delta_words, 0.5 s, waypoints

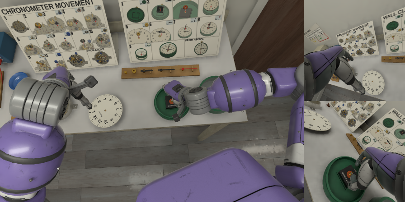R 27 729 258, 0 100 0, -57 0 82, 19, tips 17 23 107, 17 70 108, 6 45 67, -10 41 60. L -245 466 196, 5 100 3, 59 0 -81, 64, tips 15 7 124, 15 -100 126, 6 -43 74, -10 -40 66. Base. Camera 777, -7 94 32, 100 8 0

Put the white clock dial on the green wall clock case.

R left 86 up 54 away 6 tipnear 2 ccw 2 tipleft 3 open 12t499490503i498511502m500499507r500499506 L left 44 down 109 near 15 tipaway 2 ccw 2 tipright 2 close 8t500492501i500508501m500500500r500500500 B500500500
